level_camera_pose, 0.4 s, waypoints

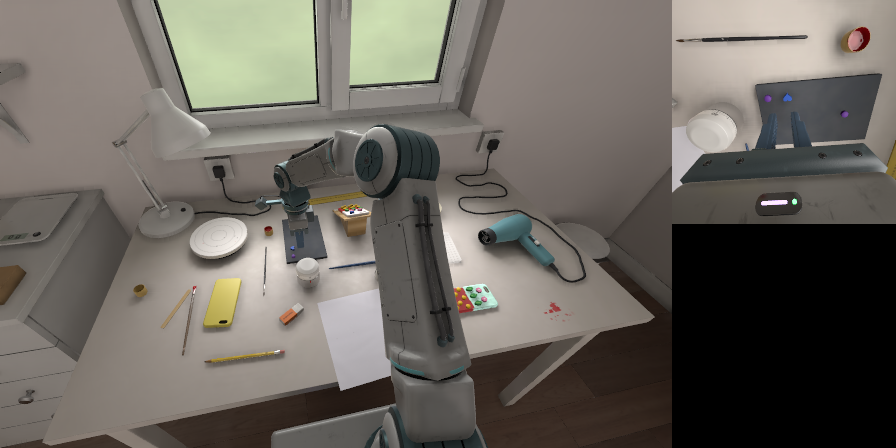R -105 621 610, 0 100 -1, -20 1 98, 19. Base. Head -11 42. Camera 1420, 0 67 74, 100 0 0
R474655402500600499480501598019 B500500500 E500500

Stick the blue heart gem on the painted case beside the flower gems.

R471656403500600500480500598022
